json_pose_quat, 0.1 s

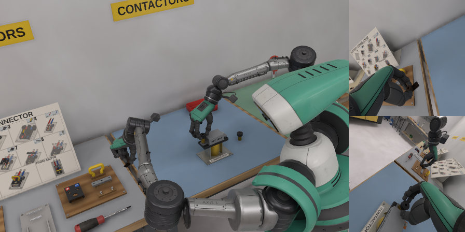R 521 -94 120, 0 0 -100, 39 92 0, 24, tips 13 27 125, 24 65 125, 6 66 125, -10 43 56, -22 42 51. L 675 180 122, 0 0 -100, -100 7 0, 8, tips 15 -35 124, 23 -59 125, 6 -57 125, -10 -43 56, -22 -42 51. Base. Camera -110 856 896, 54 -67 -51, -81 -58 -9
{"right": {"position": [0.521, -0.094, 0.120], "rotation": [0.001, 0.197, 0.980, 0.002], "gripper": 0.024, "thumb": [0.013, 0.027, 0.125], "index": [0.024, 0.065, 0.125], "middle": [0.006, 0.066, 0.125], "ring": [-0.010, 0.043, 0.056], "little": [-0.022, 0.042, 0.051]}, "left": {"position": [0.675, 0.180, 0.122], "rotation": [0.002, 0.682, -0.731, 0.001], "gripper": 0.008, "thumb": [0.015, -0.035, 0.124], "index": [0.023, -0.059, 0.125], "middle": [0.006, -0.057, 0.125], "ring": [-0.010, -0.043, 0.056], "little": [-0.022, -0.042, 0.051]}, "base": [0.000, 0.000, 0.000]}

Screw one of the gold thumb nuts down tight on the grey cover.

{"right": {"rotation": [0.002, 0.195, 0.981, 0.002], "gripper": 0.032, "thumb": [0.015, 0.023, 0.125], "index": [0.024, 0.069, 0.125], "middle": [0.006, 0.069, 0.125], "ring": [-0.010, 0.043, 0.060], "little": [-0.021, 0.039, 0.054]}, "left": {"position": [0.674, 0.180, 0.122], "gripper": 0.000, "thumb": [0.016, -0.046, 0.120], "index": [0.023, -0.052, 0.123], "middle": [0.006, -0.051, 0.123], "ring": [-0.010, -0.044, 0.055], "little": [-0.021, -0.042, 0.051]}}
